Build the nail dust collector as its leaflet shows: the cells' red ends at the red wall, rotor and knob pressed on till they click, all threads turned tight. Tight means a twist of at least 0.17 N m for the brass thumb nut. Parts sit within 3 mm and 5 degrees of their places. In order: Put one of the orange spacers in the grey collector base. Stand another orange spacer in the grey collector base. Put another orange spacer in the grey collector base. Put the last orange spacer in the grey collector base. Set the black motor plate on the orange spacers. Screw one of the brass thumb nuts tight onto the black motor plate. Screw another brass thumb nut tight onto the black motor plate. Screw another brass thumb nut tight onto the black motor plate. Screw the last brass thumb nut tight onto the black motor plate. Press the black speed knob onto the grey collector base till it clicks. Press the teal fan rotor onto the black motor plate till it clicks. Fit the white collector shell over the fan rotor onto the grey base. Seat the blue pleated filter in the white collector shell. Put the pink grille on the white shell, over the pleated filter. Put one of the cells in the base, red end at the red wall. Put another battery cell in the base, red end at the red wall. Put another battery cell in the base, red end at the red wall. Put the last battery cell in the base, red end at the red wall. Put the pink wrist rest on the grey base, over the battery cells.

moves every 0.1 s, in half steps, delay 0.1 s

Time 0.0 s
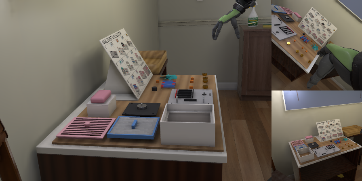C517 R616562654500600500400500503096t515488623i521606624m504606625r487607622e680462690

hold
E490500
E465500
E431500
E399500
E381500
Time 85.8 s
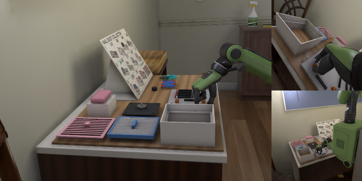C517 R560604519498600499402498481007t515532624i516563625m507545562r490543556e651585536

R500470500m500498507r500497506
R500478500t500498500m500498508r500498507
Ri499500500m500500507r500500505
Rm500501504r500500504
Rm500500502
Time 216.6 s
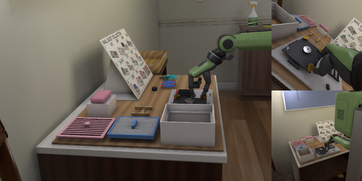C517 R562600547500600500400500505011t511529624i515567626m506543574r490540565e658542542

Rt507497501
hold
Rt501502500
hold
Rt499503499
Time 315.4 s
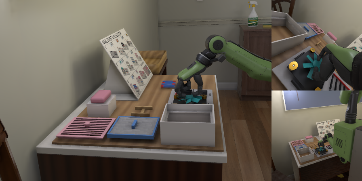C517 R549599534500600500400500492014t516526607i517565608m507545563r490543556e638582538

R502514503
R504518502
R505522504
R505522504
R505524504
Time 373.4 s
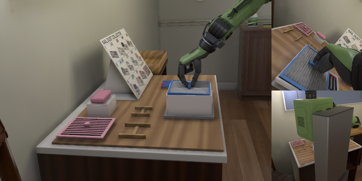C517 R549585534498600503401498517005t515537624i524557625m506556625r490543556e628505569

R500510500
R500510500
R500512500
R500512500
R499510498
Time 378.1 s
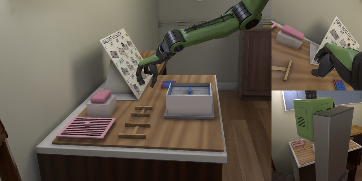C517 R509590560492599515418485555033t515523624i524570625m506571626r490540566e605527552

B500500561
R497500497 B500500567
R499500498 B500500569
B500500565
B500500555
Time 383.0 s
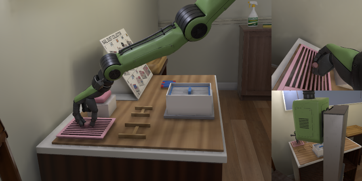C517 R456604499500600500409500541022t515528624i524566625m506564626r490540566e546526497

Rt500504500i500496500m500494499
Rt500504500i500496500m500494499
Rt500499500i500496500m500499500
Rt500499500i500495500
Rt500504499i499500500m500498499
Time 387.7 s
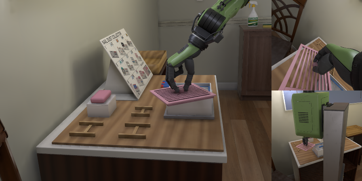C517 R535575490502600500400502497011t515533624i524561625m506558625r490543556e598507552

B500500486
B500500470
B500500454
R502498502 B500500442
B500500434
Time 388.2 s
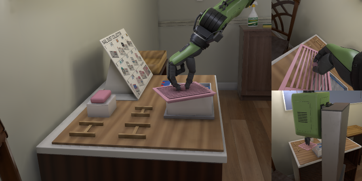C517 R538575498502600500400502504011t515533624i524561625m506558625r490543556e605507555

R500500502 B500500428
B500500426
B500500428
B500500435
B500500445
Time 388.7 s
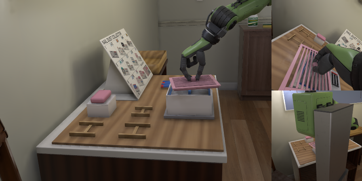C517 R552575524502600499405502530011t515533624i524561625m506558625r490543556e632506562

R499498498 B500500457
B500500472
B500500487
R498500496
hold
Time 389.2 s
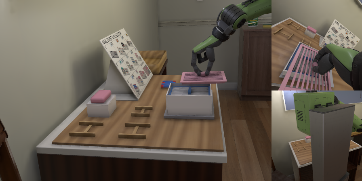C517 R562575536502600499410502543011t515533624i524561625m506558625r490543556e646506562

hold
hold
hold
R497514499500498500500
R495526498500496500500
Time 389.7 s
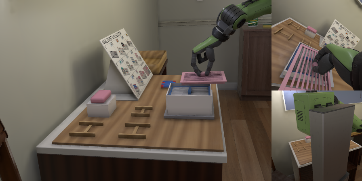C517 R562575535502600499409502542011t515533624i524561625m506558625r490543556e646507562

R495526498500496500500
R497518499500496500500
R500510500t501510497m500494497
hold
hold
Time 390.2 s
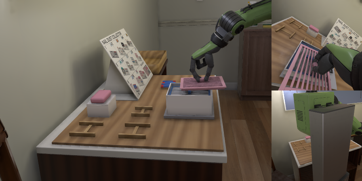C517 R561580535502600499408503540011t515533624i524561625m506557625r490543556e648511558

hold
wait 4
R488500499501502502500
R478502498
R474502498501502502500
R474502498501502502500
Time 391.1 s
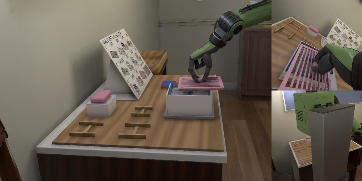C517 R559580535501600499409502541011t515533624i524561625m506557625r490543556e647513556

R476502497503502501500
R478502498
R481502499501502502500
R482502501
R484502500500502500500
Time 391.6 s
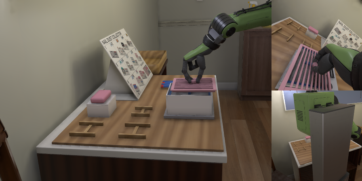C517 R553581534501600500409500542011t515533624i524561625m506557625r490543556e643519552

R487504500
R490504499
R493502499500500500500
hold
R498500501
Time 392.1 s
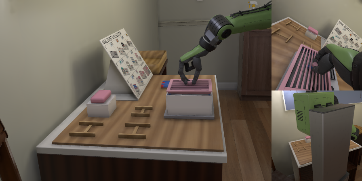C517 R550582534500600500410500543011t515533624i524561625m506557625r490543556e641522549

hold
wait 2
R500502500
R501504502
R500506500
R502506499
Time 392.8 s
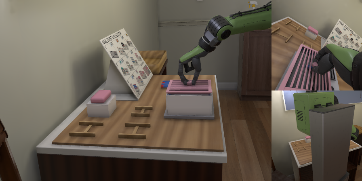C517 R550583535500600501410500543011t515533624i524561625m506557625r490543556e641522549

R500506500
R500508500
R499508498
hold
R500500500500502500500
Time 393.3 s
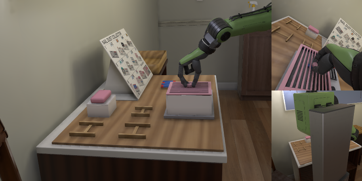C517 R550585535501600500410501543011t515533624i524561625m506557625r490543556e641523548

hold
hold
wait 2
R500502500t501506498i499496499m500497499
Rt500501500i500499500m500499500
Rt500499500i500501500m500501500
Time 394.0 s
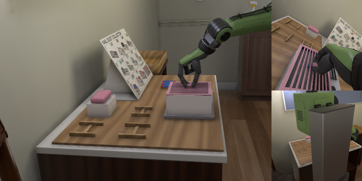C517 R550585535501600500410501544012t515532624i523561625m506557625r490543556e641523548

R502498499t500498500i500503500m500503500
R502494499t500497500i500504500m500504500
R499488498t500494500i500506500m500509500r500499502
R499478498500504500500t500493500i500507500m500510500r500499505
R500472500500506500500i500505500r500499505
R502478499500504500500r500499506
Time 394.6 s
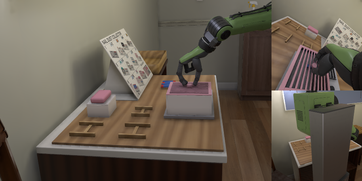C517 R550583535501600500411500545027t515526625i524568625m506567625r490542558e641522549

R500492500500502500500r500499505
R500500500r500499504
hold
hold
hold
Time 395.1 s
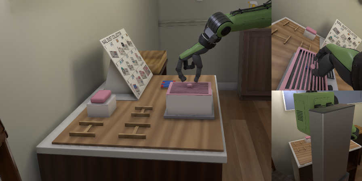C517 R550580535500600500412500547032t515523625i524570625m506570625r490540566e641521550

hold
R502500499
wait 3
Rt500499500i500502500
Rt500492501i499511502m499491494
Rt500479502i496523502m499478478
Rt500471499i494527499m500475459
Rt500474497i494523496m499484462
Rm501496478
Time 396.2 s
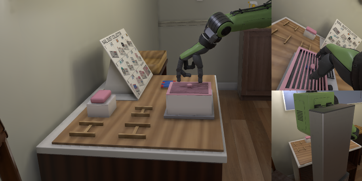C517 R550580535500600500412500547052t515503626i520593627m505547601r490540566e641521550

Ri497506498m501500490
Rm501500495
Rt501499500i499500500m500500496
R499498510502500499500t501511501i500492502
R494498526508498498500i500488502
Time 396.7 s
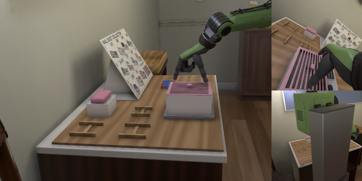C517 R550580535500600500412500547072t515488623i515606624m506543575r490540566e641521550

R488496545514494497500t500507501i500492501
R485494560519494497500i500495500
R482496576522492495500
R479500587524492494500
R479506591524492494500t500500499
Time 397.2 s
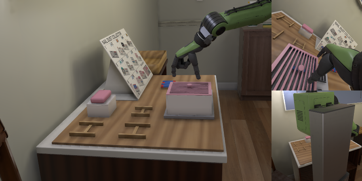C517 R547579548503599514409497542056t515498626i515594626m506543574r490540566e636516557

R479516591521490493500t500503500
R482526592519490494500i500495501
R482532592517492493500i499500500
R481534590517492493500t500502500i500497500
R482534589517490493500t500507501i500494500m500500497r500500498
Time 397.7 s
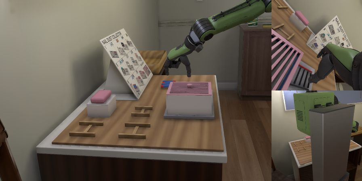C517 R542585573507594532406495534052t515500625i515591626m506543574r490540566e630513562

R482534589517490493500t500500499i500502500m501500500r500500501
R483534591515492494500t500498499m500500501r500500501
R484534588515492494500
R486530583514492492500
R487524573512492493500
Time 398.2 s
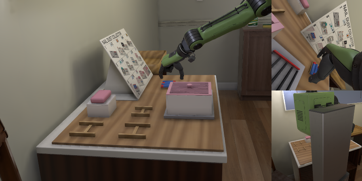C517 R538595596510588546403498526052t515501624i515593626m506543574r490540566e621516559

R490520562512492496500
R493514547508494498500
R494506531505498497500
R496502518504498498500
hold
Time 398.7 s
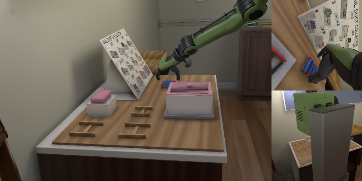C517 R536600611511584554402500521053t515500624i515593626m506543574r490540566e611519556

R501500502500500500500
hold
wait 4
R499504494498500501500
R499508489
R500512487496500502500
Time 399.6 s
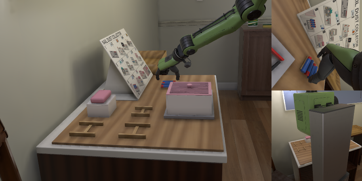C517 R536600612511583554402500520053t515500624i515593626m506543574r490540566e610519555

R498514488
R497516490497500499500
R499516494497502499500
R500512496
R502510499
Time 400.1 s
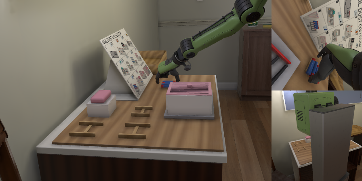C517 R535604609511585552402500521053t515500624i515593626m506543574r490540566e608521553

R500510500
R500514500498500501500
R499510498
hold
R500500500
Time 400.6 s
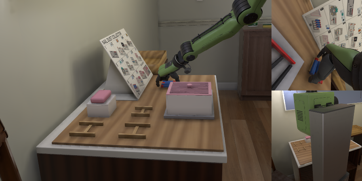C517 R535607609511586551402500521053t515500624i515593626m506543574r490540566e605522551

hold
Rt500506500i500498499
Rt500507500i500497499
Rt500507501i500496500
Rt500506500i500494500
Rt500505500i500494500
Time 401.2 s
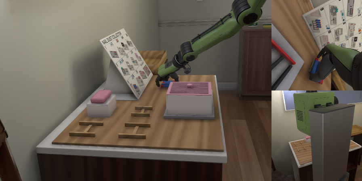C517 R535607609511586551402500521044t515507625i515589625m506543574r490540566e605522551

Ri500495500
Rt500501500i500498500
Rt500505500i501493500m500500498r500500499
Rt500510500i501489500m500500497r500500497
Rt500512500i501488500m500500497
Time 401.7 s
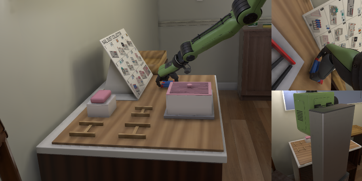C517 R535607609511586551402500521040t515509624i515585625m506543573r490540565e605522551

Rt500513499i500488499m501500497r500500497
Rm501500497r500500497
Rm500500497
Rt501512499m500500497r500500497
hold
R500496500i501488500m500500497r500501497
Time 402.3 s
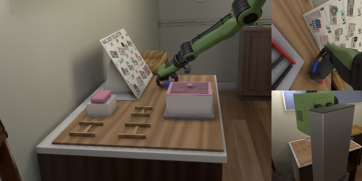C517 R535607609511586551402500521039t515510624i515584625m506543568r490540560e605522551

R501482502501502502500
R499464498m500500497r500501498
R496454475497504504500
R492452447496504505500
R489452424493504504500m500501499r500501499
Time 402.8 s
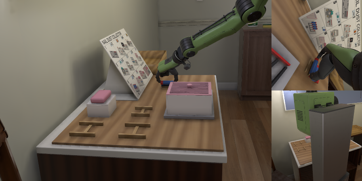C517 R535601607510586550403499523039t515510624i515584625m506543564r490542557e611520555

R485454410491504505500
R486456403488504504500
R488456402488504504500
R490456401488504504500
R492456402488504504500
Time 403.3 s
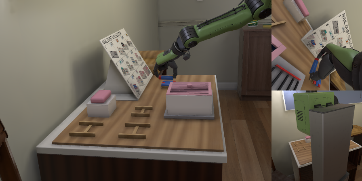C517 R532589584508590543404496526039t515510624i515584626m506544563r490543556e620518557

R492456402488504504500
R494456401488504502500
R494456401486504503500
R494458401486502503500
R493462408486502503500
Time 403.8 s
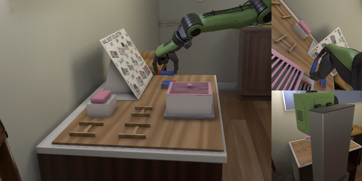C517 R530577558506594533405496530039t515510624i515584626m506544563r490543556e622522552

R495466419486502503500
R497474436488502502500
R498480451490500503500
R500490470
hold
